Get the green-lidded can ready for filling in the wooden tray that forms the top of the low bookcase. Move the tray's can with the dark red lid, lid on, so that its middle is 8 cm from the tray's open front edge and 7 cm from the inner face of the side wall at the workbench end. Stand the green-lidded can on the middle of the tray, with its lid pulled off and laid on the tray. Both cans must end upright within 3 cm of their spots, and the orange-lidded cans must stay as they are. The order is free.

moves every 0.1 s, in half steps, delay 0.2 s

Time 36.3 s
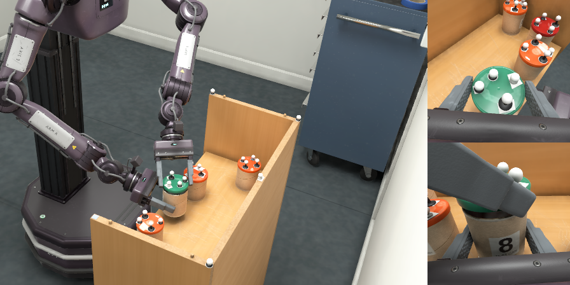C535 R495758540594524476475500403070e372693568 L493740539515562423402500481076e496661660

hold
hold
hold
hold
L507478521500496500500
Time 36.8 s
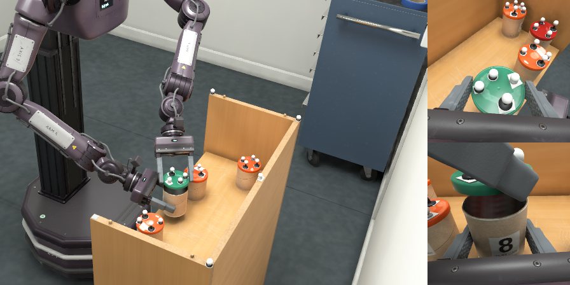C535 R496758540594524476475500403070e372693568 L493739539515562423402500481076e496661660

R504498501500498500500 L517462541502492501500
R528498497500494500500 L530470569502488501500
R556500492500492500500 L542486588504484501500
R575504487500490500500 L547498599505482503500
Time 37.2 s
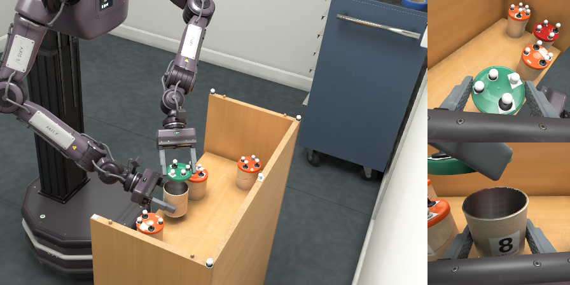C535 R498758540594524477477500403070e374693567 L497733547519563425403500476076e502658668

R583508485501488502500 L547500599505480503500
R569514486 L545502600505478503500
R546520492 L544506598507478502500
R522522498 L541524595507480502500
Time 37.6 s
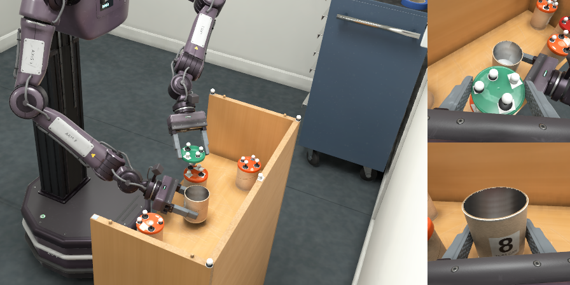C535 R515760536596524484484500401070e390695564 L507733569528566431408499462076e510656686

R508516500 L537546587504480501500
R501510502 L527572565504480501500
L519590542504482501500e483534492
L510600522504486501500
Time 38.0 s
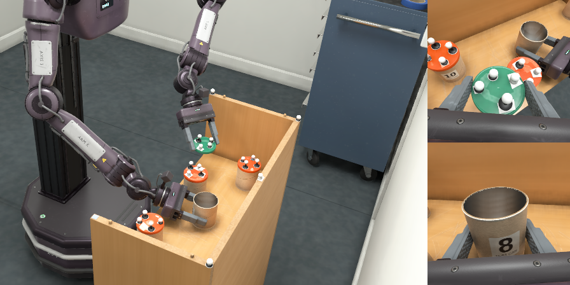C535 R518765536596525484484500401070e397696566 L515743587537570439415500448076e510658696

L503598510502492501500
L499582504
L499562502500498500500
L499542502
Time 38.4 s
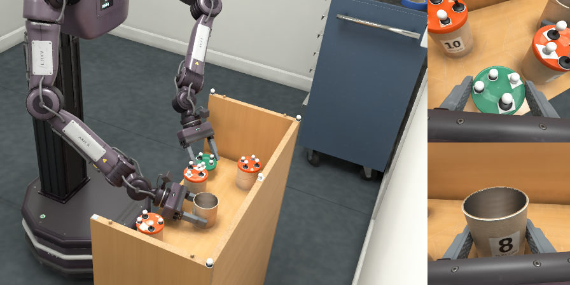C535 R518765536596525484483500401070e397696566 L516764590541571443418500442076e505668691

L497526503
L499510502
L499502502
hold
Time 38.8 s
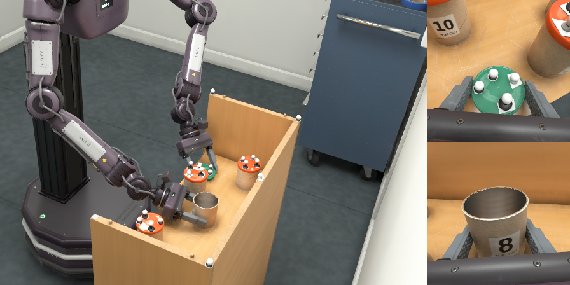C535 R518765536596525484483500401070e397696566 L516771590541571443419500441076e502671688

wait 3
L501498502
hold
L501500502
hold
hold
R500498500499500498522 L501498502500500500514
L501498502500500500513
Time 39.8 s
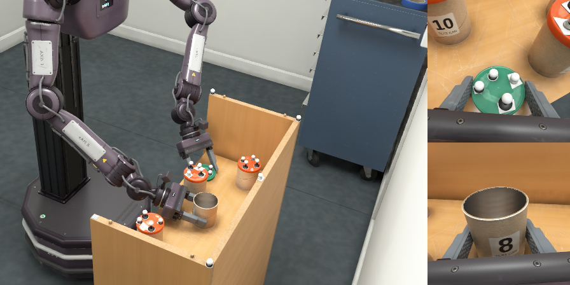C535 R518765536596525484483500401070e397696566 L516771590541571443419500442076e502671688

R499496502
hold
R499498502
hold
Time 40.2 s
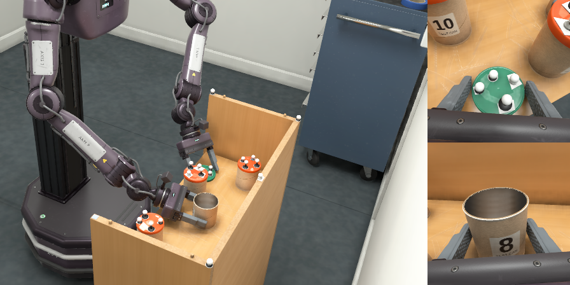C535 R518765536596524484483500401092e397696566 L517771590541571443419500441089e502671688

R485494504 L495486505
R455486510 L488462516499498498500
R429474512499500504500e417490491 L483436521497492495500
R415460516501500510500e398476481 L479416524492482492500
